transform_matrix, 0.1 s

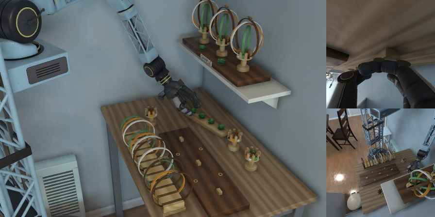R 775 -145 49, 24 -68 -69, 93 36 -3, 55, tips 0 -23 176, 30 -25 119, 0 55 178, -30 31 178. Base. Camera -367 -1114 949, 60 61 -51, 71 -70 0
matrix: -0.272 0.932 0.239 0.775 0.639 0.361 -0.679 -0.145 -0.720 -0.032 -0.694 0.049; gripper: 0.055; thumb: 0.000 -0.023 0.176; index: 0.030 -0.025 0.119; middle: 0.000 0.055 0.178; ring: -0.030 0.031 0.178
base: 0.000 0.000 0.000

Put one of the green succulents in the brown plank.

matrix: -0.272 0.931 0.242 0.776 0.639 0.363 -0.678 -0.146 -0.719 -0.030 -0.694 0.047; gripper: 0.054; thumb: 0.000 -0.024 0.176
